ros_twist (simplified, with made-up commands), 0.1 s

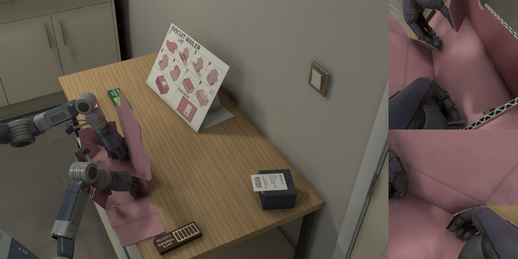R 558 -74 855, 1 26 -97, 100 -3 0, 54, tips 16 12 124, 21 81 125, 4 82 125, -12 83 122, -27 84 109. L 598 115 835, 19 18 -97, -23 96 13, 13, tips 14 -27 126, 20 -39 112, 4 -70 123, -12 -73 122, -27 -74 109. Base. Camera 299 -1198 2092, 33 68 -65, 90 -44 0

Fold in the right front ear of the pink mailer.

right_twist: {linear: {x: 0.049, y: -0.146, z: 0.019}, angular: {x: 0.00, y: 0.00, z: 0.00}}
right_gripper: {position: 0.057}
right_thumb: {thumb_x: 0.000, thumb_y: 0.000, thumb_z: 0.000}
right_index: {index_x: 0.000, index_y: 0.000, index_z: 0.000}
right_middle: {middle_x: 0.000, middle_y: 0.000, middle_z: 0.000}
right_ring: {ring_x: 0.000, ring_y: 0.000, ring_z: 0.000}
right_little: {little_x: 0.000, little_y: 0.000, little_z: 0.000}
left_twist: {linear: {x: 0.000, y: 0.000, z: 0.000}, angular: {x: 0.00, y: 0.00, z: 0.00}}
left_gripper: {position: 0.000}
left_thumb: {thumb_x: 0.000, thumb_y: 0.000, thumb_z: 0.000}
left_index: {index_x: 0.000, index_y: 0.000, index_z: 0.000}
left_middle: {middle_x: 0.000, middle_y: 0.000, middle_z: 0.000}
left_ring: {ring_x: 0.000, ring_y: 0.000, ring_z: 0.000}
left_little: {little_x: 0.000, little_y: 0.000, little_z: 0.000}
cmd_vel: {linear: {x: 0.000, y: 0.000}, angular: {z: 0.00}}
